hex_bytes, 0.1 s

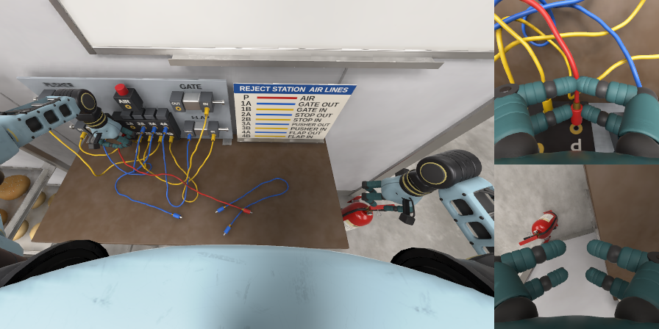R 391 543 163, 0 100 0, -95 0 31, 20, tips 19 -18 109, 19 18 109, -19 18 109, -19 -18 109. L -476 591 400, 0 100 1, -100 0 2, 0, tips 19 6 107, 19 -7 107, -19 -11 107, -19 12 107. Base. Head 1 62. Camera 675, 0 88 47, 100 0 0

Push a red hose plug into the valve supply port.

800800800800800800D148008008008008008008008008008008008007DB7FD7F7800800800FFF800800800800800800800800800800800800800800800800800
